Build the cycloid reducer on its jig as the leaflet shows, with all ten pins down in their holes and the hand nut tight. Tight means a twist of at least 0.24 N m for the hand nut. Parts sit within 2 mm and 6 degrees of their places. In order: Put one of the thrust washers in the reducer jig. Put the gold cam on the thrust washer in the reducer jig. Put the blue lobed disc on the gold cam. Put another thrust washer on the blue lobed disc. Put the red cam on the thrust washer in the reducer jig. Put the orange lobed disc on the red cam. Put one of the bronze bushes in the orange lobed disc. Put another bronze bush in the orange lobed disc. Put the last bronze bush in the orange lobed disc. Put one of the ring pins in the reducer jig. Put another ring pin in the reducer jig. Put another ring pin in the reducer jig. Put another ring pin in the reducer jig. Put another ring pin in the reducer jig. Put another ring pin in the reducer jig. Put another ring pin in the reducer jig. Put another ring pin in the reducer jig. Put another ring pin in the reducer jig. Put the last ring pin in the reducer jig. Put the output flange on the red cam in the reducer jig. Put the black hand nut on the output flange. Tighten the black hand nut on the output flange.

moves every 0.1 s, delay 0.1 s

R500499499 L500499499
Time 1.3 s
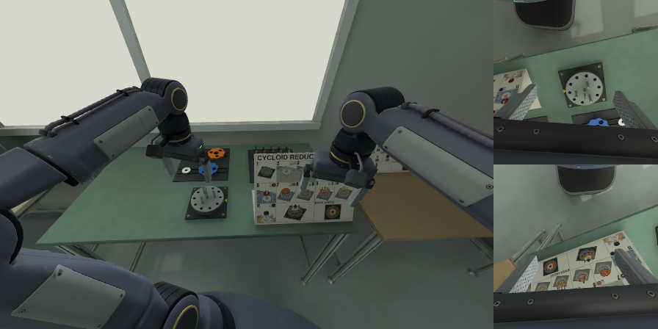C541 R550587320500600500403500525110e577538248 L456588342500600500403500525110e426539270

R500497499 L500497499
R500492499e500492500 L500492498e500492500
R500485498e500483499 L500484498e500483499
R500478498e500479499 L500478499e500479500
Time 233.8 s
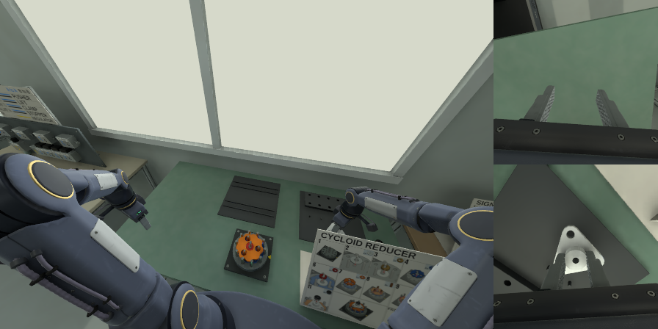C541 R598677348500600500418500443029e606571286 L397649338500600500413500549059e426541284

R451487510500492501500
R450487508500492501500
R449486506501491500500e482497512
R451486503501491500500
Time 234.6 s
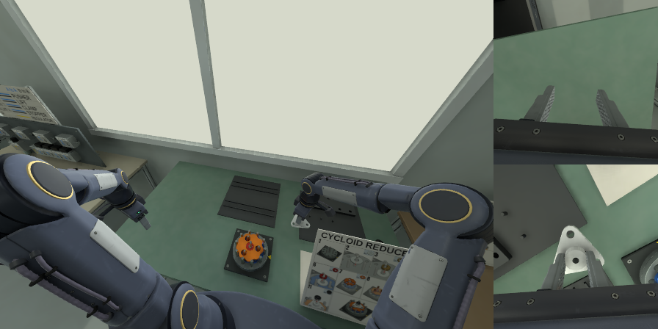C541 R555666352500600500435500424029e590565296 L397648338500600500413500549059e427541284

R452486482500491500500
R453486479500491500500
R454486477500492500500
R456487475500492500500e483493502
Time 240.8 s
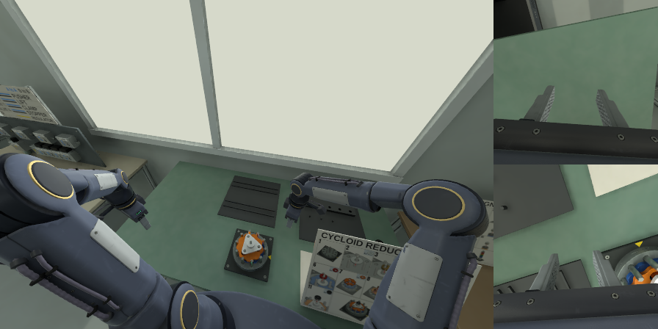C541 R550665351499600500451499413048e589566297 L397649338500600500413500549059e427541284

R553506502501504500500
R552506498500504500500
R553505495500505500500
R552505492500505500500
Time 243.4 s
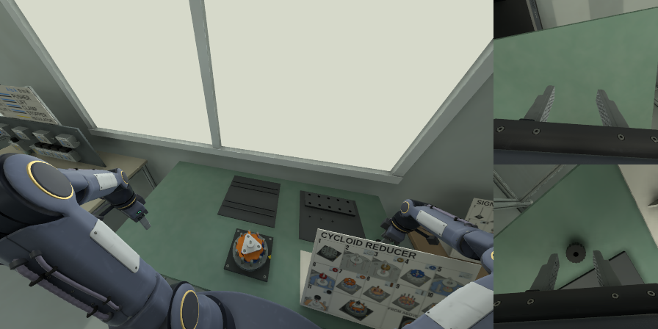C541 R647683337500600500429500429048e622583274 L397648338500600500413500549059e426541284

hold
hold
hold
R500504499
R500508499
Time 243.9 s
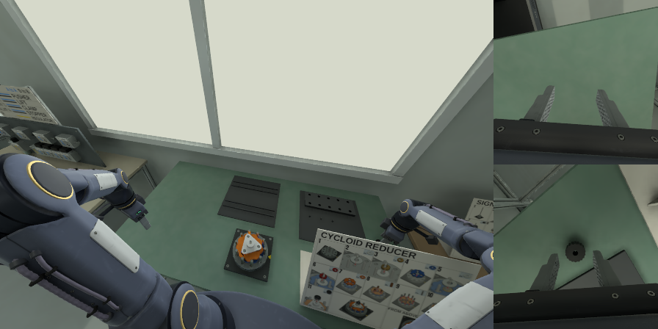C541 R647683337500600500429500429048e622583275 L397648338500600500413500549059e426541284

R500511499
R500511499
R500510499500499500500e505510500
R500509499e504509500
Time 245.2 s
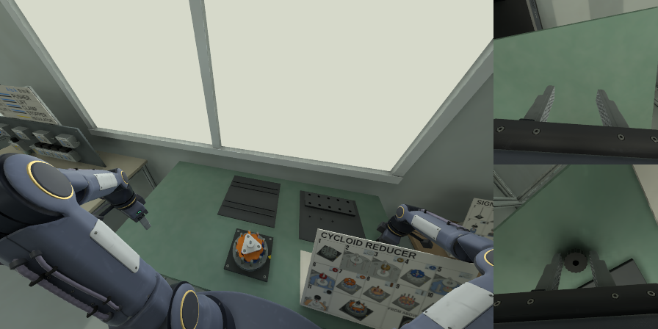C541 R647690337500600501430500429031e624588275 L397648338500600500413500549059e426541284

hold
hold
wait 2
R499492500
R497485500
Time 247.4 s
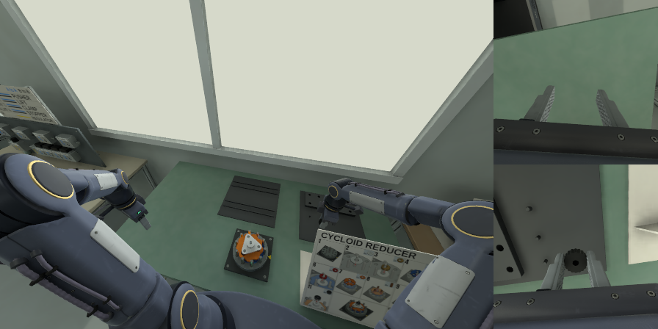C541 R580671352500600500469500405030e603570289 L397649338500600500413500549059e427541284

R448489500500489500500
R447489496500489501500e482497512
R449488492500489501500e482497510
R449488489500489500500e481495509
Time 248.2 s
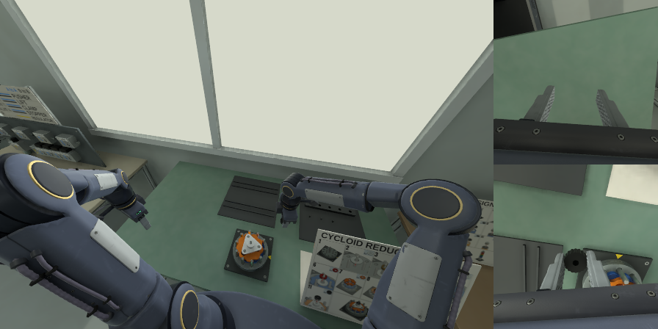C541 R536662346500600500502500400030e586566299 L397649338500600500413500549059e427541284

R454489473500490501500
R457490474500490500500
R461491476500491500500
R467493479500492501500
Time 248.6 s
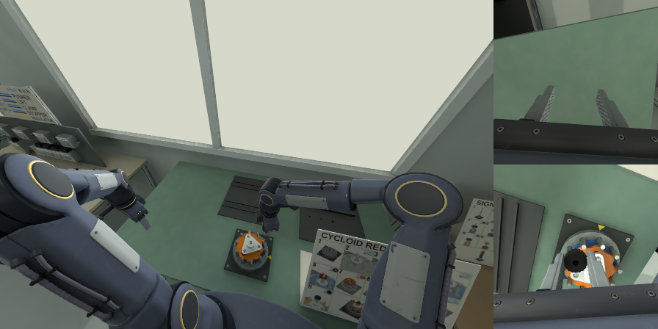C541 R516657336500600501517501401030e576562300 L397649338500600500413500549059e427541284

R474499483500494501500
R481506488500496500500
R489511493
R496512496500499500500
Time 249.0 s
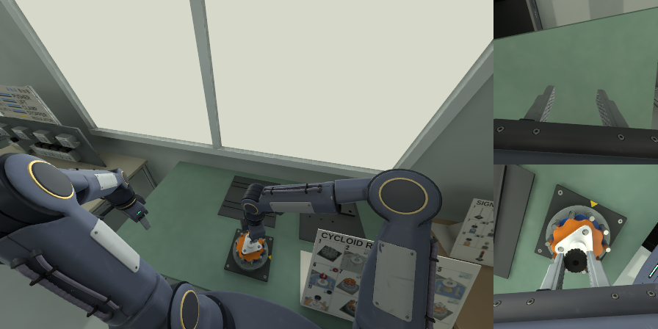C541 R503658328500600500526500404030e567562303 L397649338500600500413500549059e427541284

R500507498
R501502498
hold
hold
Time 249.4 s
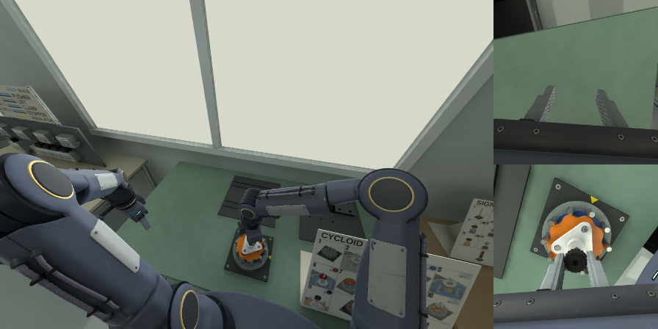C541 R503661328500600500527500404030e567563304 L397649338500600500413500549059e427541284

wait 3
R502500499
hold
R501499499
hold
hold
R501502498
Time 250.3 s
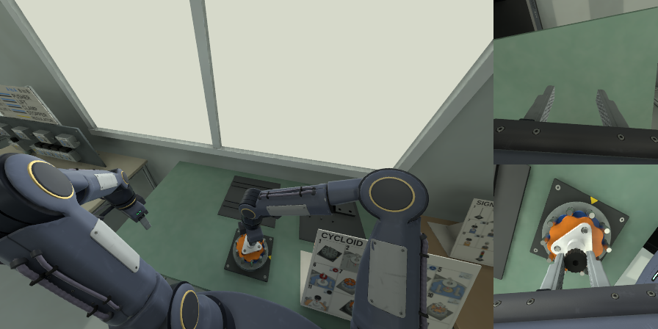C541 R503661328500600500527500404030e567563304 L397649338500600500413500549059e427541284

R501505498e501505504
R500506498
R500505499
R501506499
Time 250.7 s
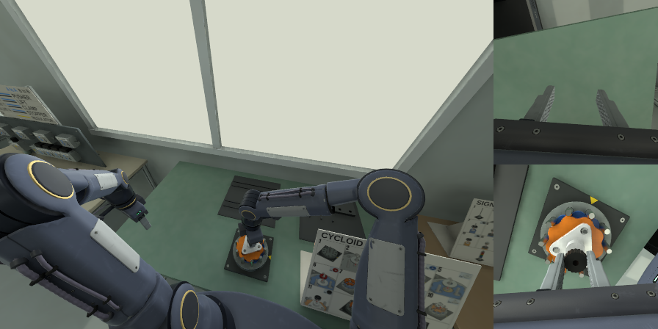C541 R503663328500600500527500404030e567564305 L397649338500600500413500549059e427541284

R501506499
R501506499
R501504499
R501502499
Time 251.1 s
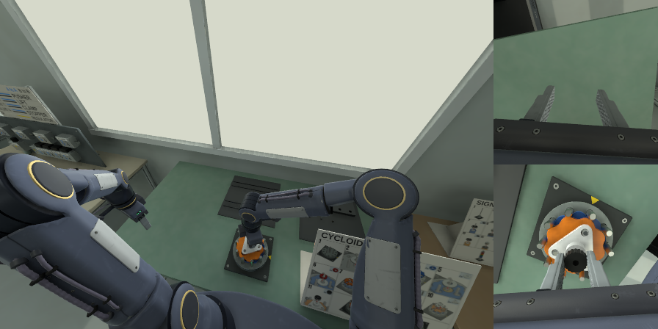C541 R503665328500600500527500404030e566566306 L397649338500600500413500549059e427541284

hold
hold
R501501499500523500500
R501501499500546500500
R501501499500555500500
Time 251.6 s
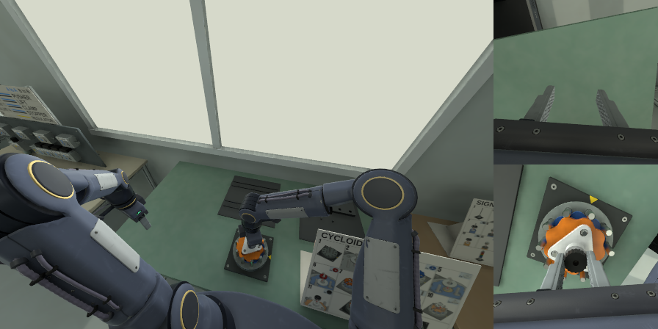C541 R503666328500600500515500401030e565565306 L397649338500600500413500549059e427541284

R501500499500556500500
R501500499500556500500e487490492
R501500499500555500500
R501500499500556500500
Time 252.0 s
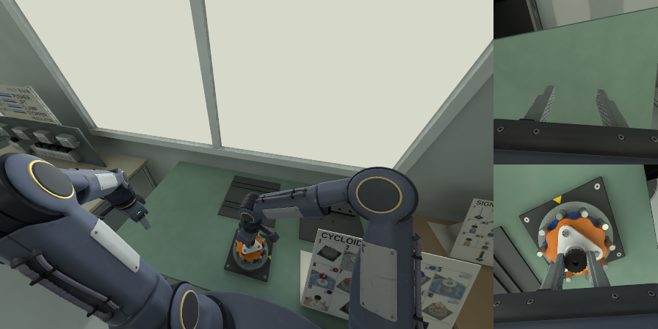C541 R503666328500600500438500422030e560559301 L397649338500600500413500549059e427541284

R500500499500555500500
R500500499500555500500
R500500499500555501500
R500500499500555501500
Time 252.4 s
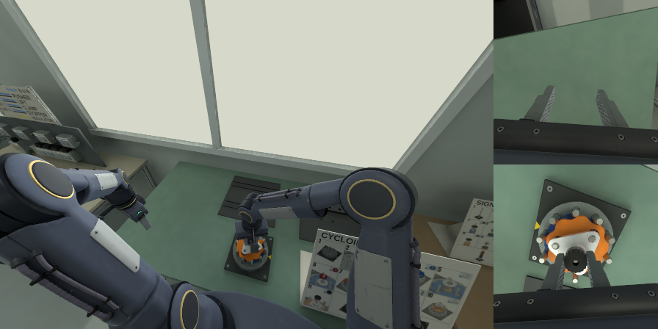C541 R503666328500600500400500494030e552555297 L397649338500600500413500549059e427541284

R500500499500555500500
R500500499500555500500e484494490
R500500499500556500500
R500500499500554500500
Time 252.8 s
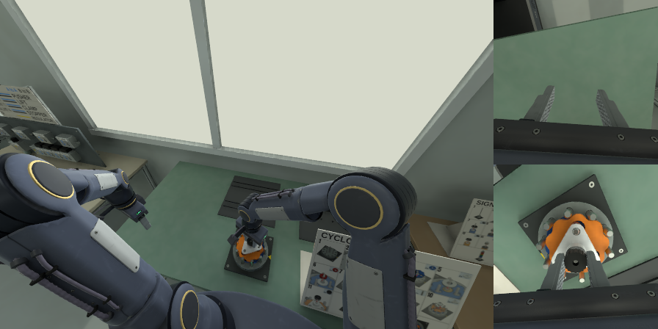C541 R503666328500600500436500577030e543551291 L397649338500600500413500549059e427541284

R500500499500556500500
R500500499500555500500
R500500499500556500500
R500500499500556500500
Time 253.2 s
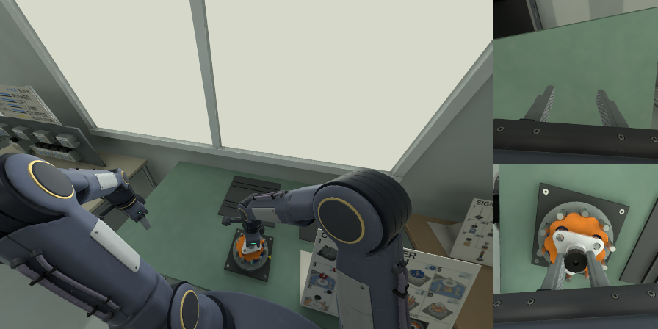C541 R503666328500600500503500600030e537549287 L397649338500600500413500549059e427541284

R500500499500551500500
R500500499500531501500e484500491
R500500499500512501500
hold
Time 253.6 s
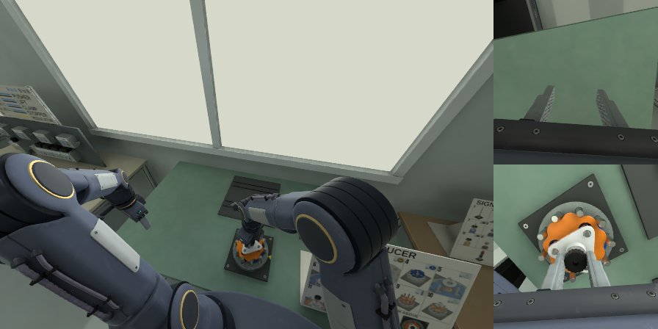C541 R503666328500600500566500575030e528549282 L397649338500600500413500549059e427541284

hold
R500500499500499500512
hold
hold
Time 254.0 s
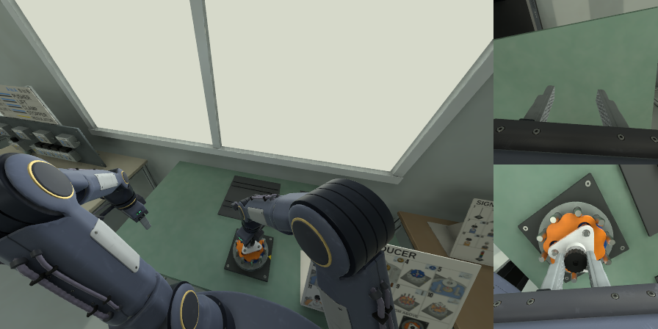C541 R503666328500600500567500574030e527549281 L398649338500600500413500549059e427541284

hold
hold
hold
R501499499500488500500
R501499499500466500500
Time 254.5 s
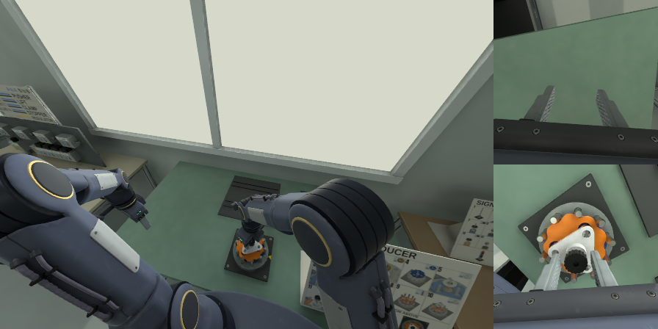C541 R503666328500600500567500574042e527549281 L398649338500600500413500549059e427541284

R501499499500450500500
R501499499500446500500
R501499499501445500500
R500500499501445501500
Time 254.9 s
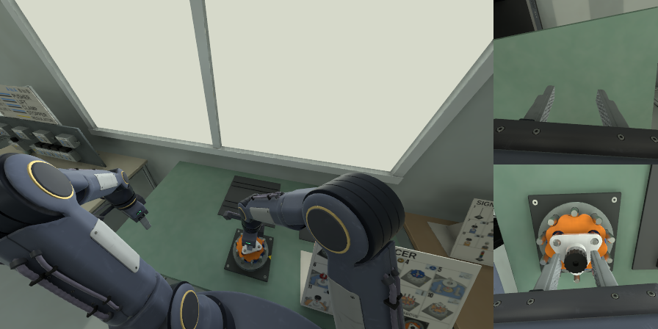C541 R503666328500600500509500600042e534549285 L398649338500600500413500549059e427541284

R500500499500445500500e522505515
R501499499500446500500
R501499499500445500500
R501500498500445500500
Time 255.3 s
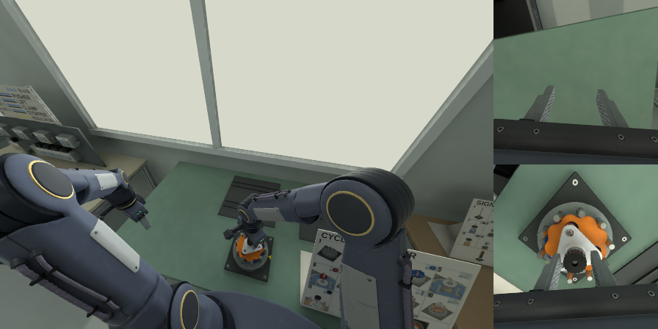C541 R503666328500600500433499574042e543551291 L398649338500600500413500549059e427541284

R500500499500445500500
R501499499500445500500
R501499499501445500500
R501500498501446500500
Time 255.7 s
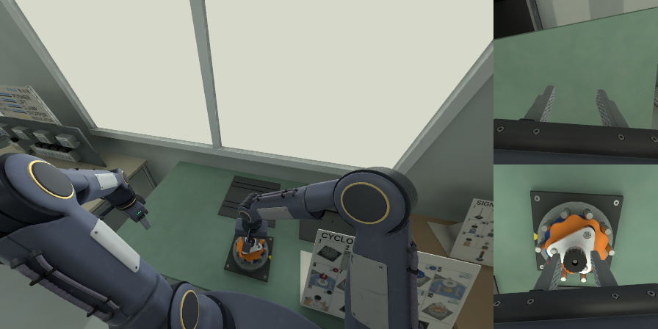C541 R503666328499600500401499490042e552554296 L397649338500600500413500549059e427541284

R501500498500447500500
R501500499500447500500e517513513
R501500499500445500500
R501499499500445500500
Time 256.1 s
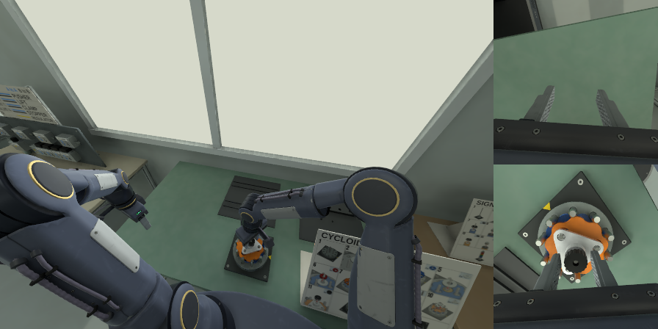C541 R503666328499600500431500428042e558558300 L397649338500600500413500549059e427541284

R500499499501445500500
R500499499501445500500
R501500498500445500500
R501500499500446500500e513516510
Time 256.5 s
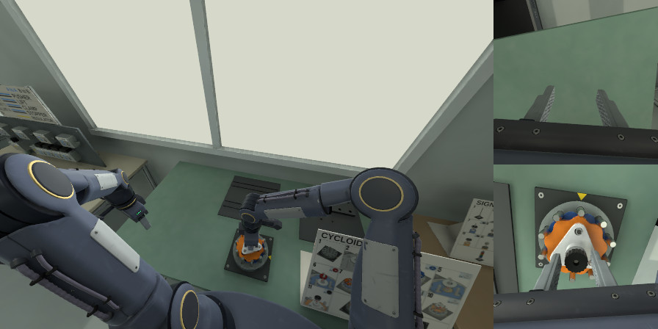C541 R503666328499600500507500400042e564563304 L397649338500600500413500549059e427541284

R501500499501445500500
R501500499501446500500
R500499499501445500500
R500499499500445500500e511516509
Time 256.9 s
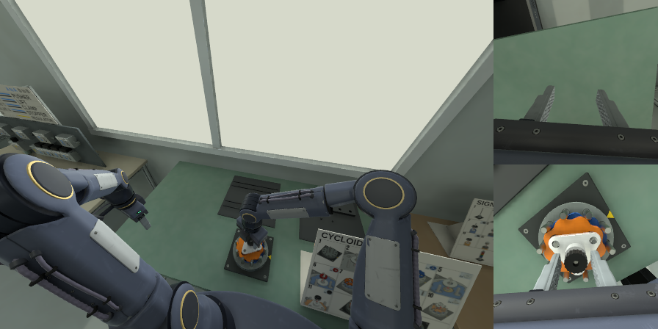C541 R503666328500600500584501446042e570570309 L397648338500600500413500549059e427541284

R501499499500446500500
R501500498500445500500
R501500498501457500500
R501500499501480500500
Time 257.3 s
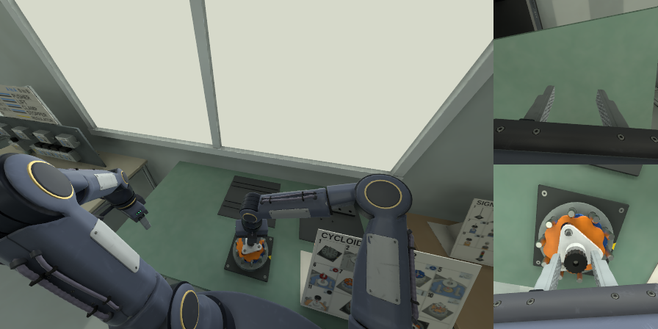C541 R503666328500600500599500514042e573575311 L397649338500600500413500549059e427541284

R501499499500495500500
hold
R500500499500500500460
R500500499500500500460
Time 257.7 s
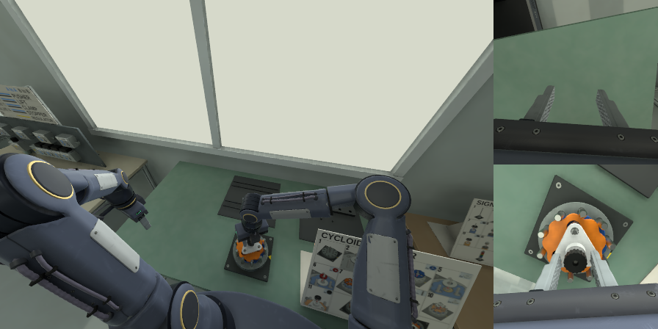C541 R503666328500600500595500532042e573576312 L397649338500600500413500549059e427541284

R501499499500501500460
R501499498
hold
R501500499500500500469
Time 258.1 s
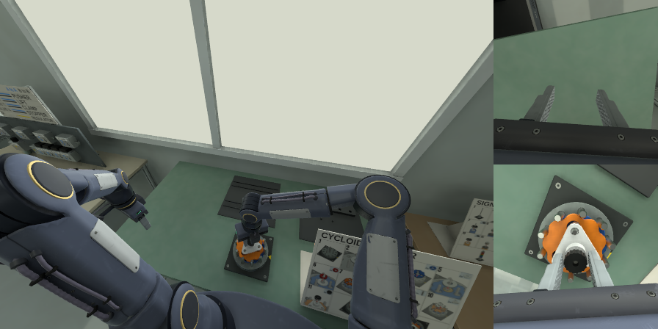C541 R503666328500600500595500531031e573576312 L397649338500600500413500549059e427541284

hold
hold
R501500499500512500500
R501500499500534500500e497494497
R501500499500549500500
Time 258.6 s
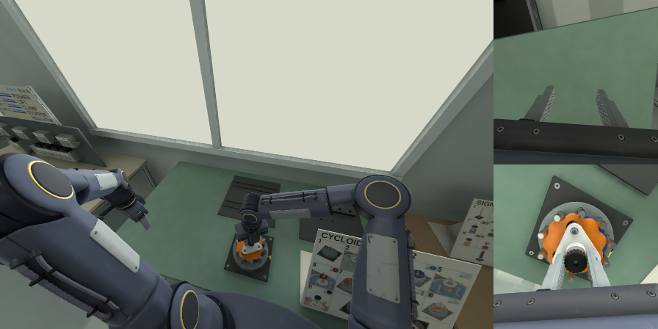C541 R503666328500600500597500525030e573576312 L397649338500600500413500549059e427541284

R500500499500553500500
R500500499500555500500
R500500499500555501500
R500500499500555500500e491488494
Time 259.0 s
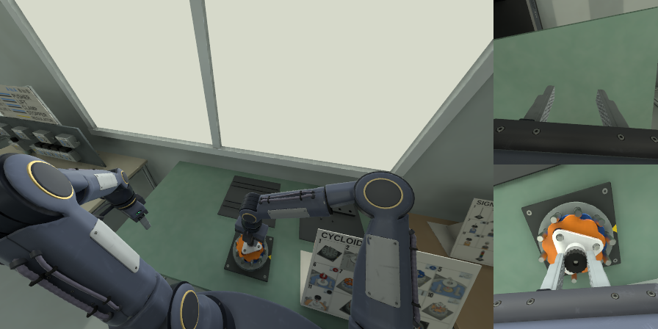C541 R503666328500600500587500450030e569570309 L397648338500600500413500549059e427541284

R500500499500556500500
R500500499500554501500
R500499499500555500500
R500499499500555500500
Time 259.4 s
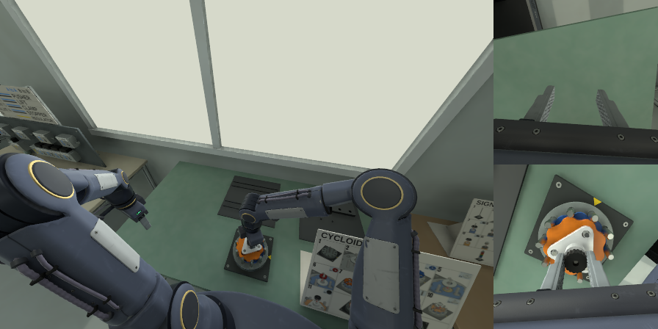C541 R503666328500600500523500403030e565564305 L397649338500600500413500549059e427541284

R500499499500554500500
R500499499500555500500
R500499499500556501500e488491491
R500499499500555501500
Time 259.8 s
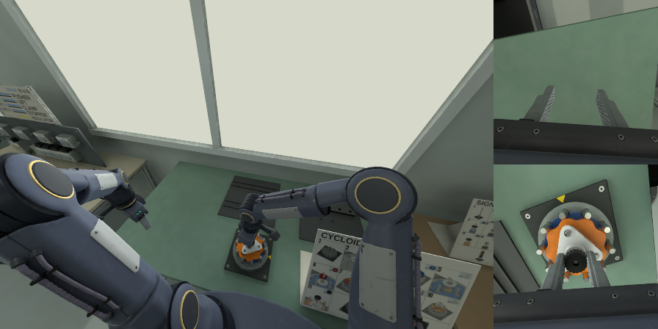C541 R503666328500600500444500417030e558559301 L397649338500600500413500549059e427541284

R500499499500554500500
R500499499500554500500
R500499499500555501500
R500499499500555501500
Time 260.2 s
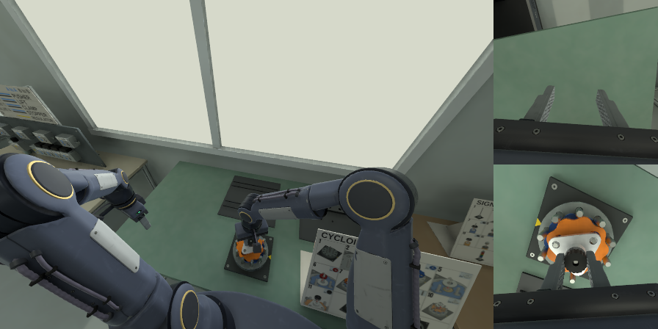C541 R503666328500600500401500485030e552554296 L397648338500600500413500549059e427541284

R500499499500555501500
R500499499500556501500
R500499499500555501500e485495491
R500499499500555501500
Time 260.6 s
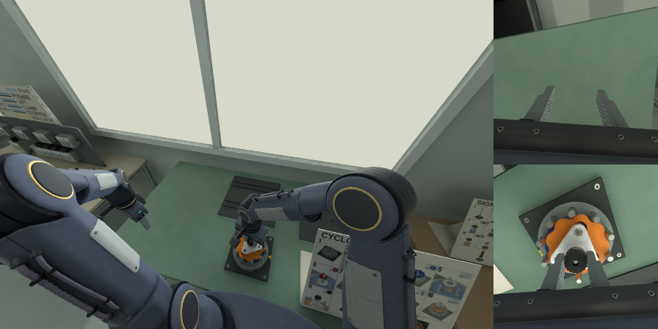C541 R503666328500600500422500563030e544551291 L397649338500600500413500549059e427541284

R500499499500554501500
R500499499500554500500
R500499499500554500500
R500499499500554500500
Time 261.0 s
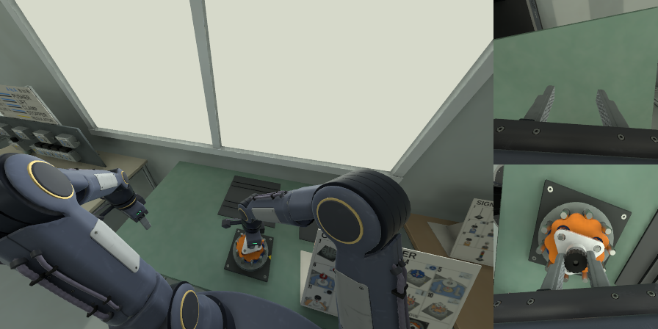C541 R503666328500600500494500600030e536549287 L397649338500600500413500549059e427541284

R501499499500554500500
R500499499500542500500e479500488
R500499499500520500500
hold
